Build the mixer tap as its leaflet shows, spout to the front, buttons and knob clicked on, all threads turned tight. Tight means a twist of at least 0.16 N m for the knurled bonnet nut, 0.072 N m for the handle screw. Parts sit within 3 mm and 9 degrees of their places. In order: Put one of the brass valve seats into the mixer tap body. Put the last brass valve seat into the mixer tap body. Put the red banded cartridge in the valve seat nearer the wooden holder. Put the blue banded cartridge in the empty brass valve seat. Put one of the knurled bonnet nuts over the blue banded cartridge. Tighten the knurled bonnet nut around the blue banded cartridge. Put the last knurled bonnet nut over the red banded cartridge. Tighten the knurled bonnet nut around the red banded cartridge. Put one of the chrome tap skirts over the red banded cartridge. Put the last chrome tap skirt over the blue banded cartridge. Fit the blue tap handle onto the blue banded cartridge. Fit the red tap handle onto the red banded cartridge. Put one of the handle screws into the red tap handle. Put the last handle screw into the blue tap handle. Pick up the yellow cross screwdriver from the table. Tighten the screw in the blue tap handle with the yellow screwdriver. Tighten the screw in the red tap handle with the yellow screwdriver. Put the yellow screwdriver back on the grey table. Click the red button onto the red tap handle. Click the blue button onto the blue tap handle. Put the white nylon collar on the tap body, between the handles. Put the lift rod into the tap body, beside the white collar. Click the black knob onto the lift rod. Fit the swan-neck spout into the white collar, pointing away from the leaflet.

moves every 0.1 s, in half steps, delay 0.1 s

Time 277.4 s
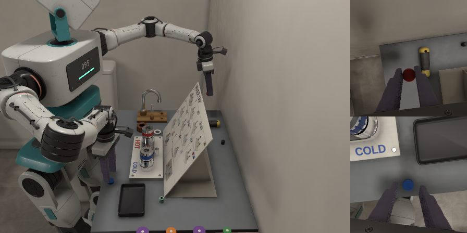C533 R441703458500600500477500403045e434610388 L542671572520598501504500400025e468607615

L430432452
L426440446e494474502
L420446442e498474498
L416452440
L416460438
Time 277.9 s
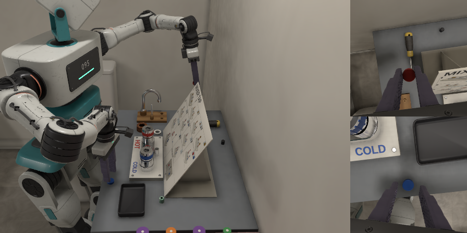C533 R441703458500600500477500403045e434610388 L523652559520598501504500400025e466601617

L416464436
L414468434
L414472432
L414476432
L412482430e528460456
